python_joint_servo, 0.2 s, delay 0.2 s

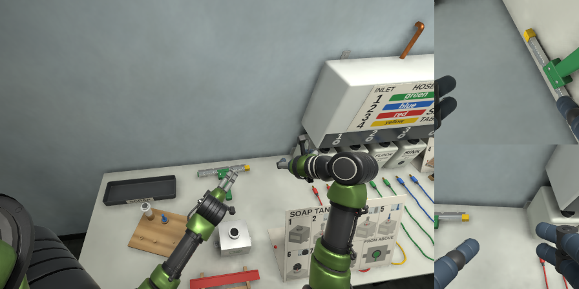R joints -3 14 128 40 -107 74, 596 -124 1153, 76 7 -65, 33 -90 28, 56, tips 0 -36 145, 12 37 146, -12 37 146. L joints -22 -9 114 -21 -75 -1, 571 98 965, 93 -16 -32, -23 42 -88, 100, tips 0 59 146, 12 -58 147, -12 -58 147. Torso joints 683. Base. Camera 110 19 1689, 66 17 -73, 24 -97 0
right.servo_j([-0.046, 0.245, 2.237, 0.704, -1.862, 1.283])
right.gripper.move(0.056)
right.move_thumb(0.000, -0.036, 0.145)
right.move_index(0.012, 0.037, 0.146)
right.move_middle(-0.012, 0.037, 0.146)
left.servo_j([-0.376, -0.161, 1.984, -0.368, -1.306, -0.019])
left.gripper.move(0.100)
left.move_thumb(0.000, 0.059, 0.146)
left.move_index(0.012, -0.058, 0.147)
left.move_middle(-0.012, -0.058, 0.147)
torso.move(0.683)
base.move(0.000, 0.000, 0.000)

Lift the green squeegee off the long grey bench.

right.servo_j([-0.050, 0.177, 2.261, 0.654, -1.847, 0.881])
right.gripper.move(0.060)
right.move_thumb(0.000, -0.039, 0.145)
right.move_index(0.012, 0.038, 0.147)
right.move_middle(-0.012, 0.038, 0.147)
left.servo_j([-0.385, -0.093, 1.921, -0.265, -1.371, 0.304])
left.move_thumb(0.000, 0.059, 0.145)
